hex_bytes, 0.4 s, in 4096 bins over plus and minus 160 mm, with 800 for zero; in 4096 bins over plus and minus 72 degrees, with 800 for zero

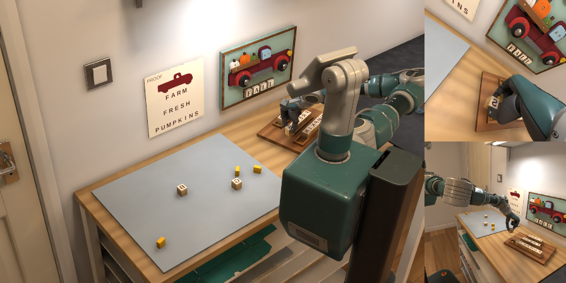R 274 1124 1584, 6 100 -5, -48 7 88, 12, tips 15 28 124, 16 64 125, 6 45 62, -10 43 56, -22 41 51. Base. Camera 1220, 0 60 80, 100 0 0

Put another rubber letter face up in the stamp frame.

6327BA8338057DA659FFF800800800800800800800800800800800800800800800800800800
